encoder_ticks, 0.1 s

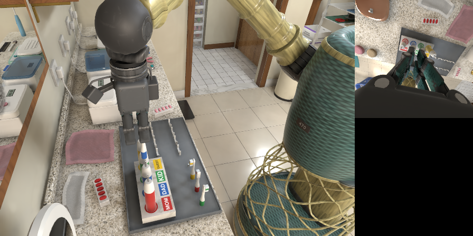R joints 133 10 58 77 -44 -83 57, 783 70 1069, 1 -1 -100, -10 -100 1, 10. Torso joints 446. Camera 826 460 1428, -25 -73 -63, -95 32 1
3565,2166,2705,2927,1548,1107,2693,10,446

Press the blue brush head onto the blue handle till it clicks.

3563,2167,2702,2932,1547,1113,2694,0,446
